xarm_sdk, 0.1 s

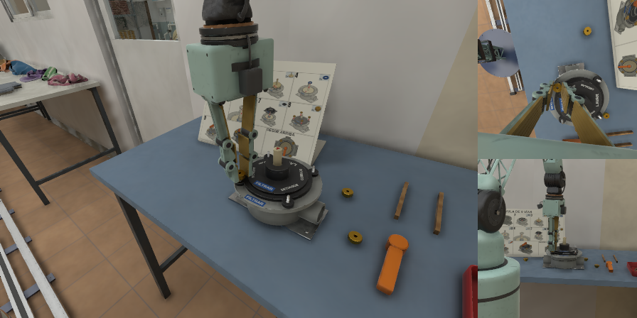R 581 -227 125, 0 0 -100, 96 -27 0, 22. Base. Camera 276 -490 406, 64 55 -54, 62 -78 -6
arm.set_servo_cartesian([581.5, -226.8, 124.7, 180.0, 0.1, 74.1])
arm.set_gripper_position(106)
base.move(0.0, 0.0, 0.0)

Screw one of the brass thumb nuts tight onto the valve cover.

arm.set_servo_cartesian([581.4, -226.8, 122.8, 179.9, 0.1, 53.1])
arm.set_gripper_position(59)
base.move(0.0, 0.1, 0.0)
